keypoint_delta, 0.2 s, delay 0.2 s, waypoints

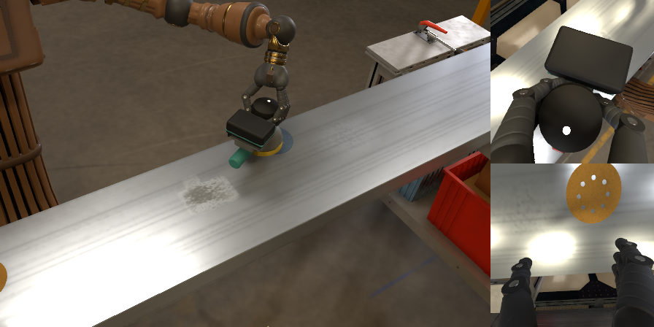R -499 955 530, 0 100 0, 84 0 55, 126, tips 0 -75 145, 23 74 147, 0 74 147, -23 74 147. L 127 918 1094, -13 84 -53, -96 2 27, 51, tips 0 37 144, 23 -19 146, 0 -31 146, -23 -36 146. Camera 2069, 6 71 70, 100 -9 0

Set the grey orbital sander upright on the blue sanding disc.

R498500500501500500501499500 L534527557523499489497499505t500477495i500514495m500514497r500520496
